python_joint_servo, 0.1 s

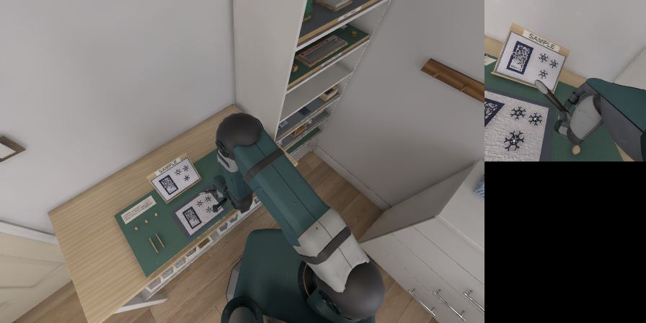R joints -53 66 121 -55 22, 325 396 88, -5 31 -95, 81 57 14, 0, tips 19 35 106, 19 54 107, 7 45 62. Torso joints 836. Base. Camera 5 190 971, 49 13 -86, 25 -97 0
arm.servo_j([-0.925, 1.155, 2.106, -0.951, 0.386])
arm.gripper.move(0.000)
arm.move_thumb(0.019, 0.035, 0.106)
arm.move_index(0.019, 0.054, 0.107)
arm.move_middle(0.007, 0.045, 0.062)
torso.move(0.836)
base.move(0.000, 0.000, 0.000)

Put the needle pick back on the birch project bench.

arm.servo_j([-0.822, 1.145, 2.101, -0.916, 0.240])
arm.move_thumb(0.022, 0.051, 0.097)
arm.move_index(0.023, 0.040, 0.097)
arm.move_middle(0.007, 0.045, 0.063)
